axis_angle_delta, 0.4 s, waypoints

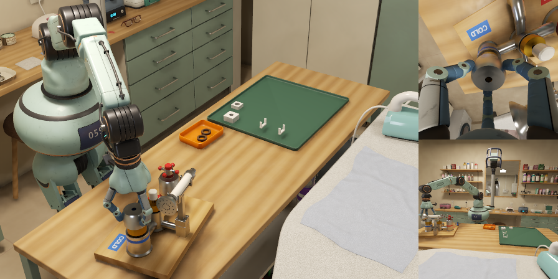R 576 -328 139, 0 0 -100, 67 75 0, 52, tips 0 -33 146, 30 18 146, -29 16 146. Base. Camera 1333 -1034 996, -50 67 -54, 81 59 -2

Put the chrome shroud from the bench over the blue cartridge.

position: 0.0 0.0 -0.6; gripper: 3.7; thumb: 0.0 1.1 -0.4; index: -1.4 -0.7 -0.4; middle: 1.3 -0.6 -0.4
base: 0.0 0.0 0.0
